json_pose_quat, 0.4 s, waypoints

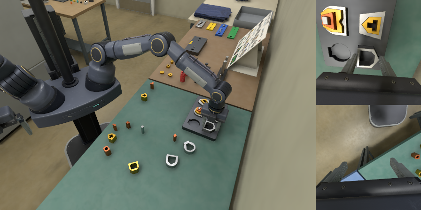R 352 -272 240, 0 0 -100, 0 100 0, 110. L 602 472 47, 0 0 -100, 87 50 0, 55. Base. Camera 950 -57 807, -58 38 -72, 55 83 -1
{"right": {"position": [0.352, -0.272, 0.240], "rotation": [0.001, 0.000, -1.000, 0.000], "gripper": 0.110}, "left": {"position": [0.602, 0.472, 0.047], "rotation": [0.000, 0.501, 0.865, -0.002], "gripper": 0.055}, "base": [0.000, 0.000, 0.000]}

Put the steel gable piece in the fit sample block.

{"left": {"position": [0.602, 0.471, 0.038], "gripper": 0.070}}
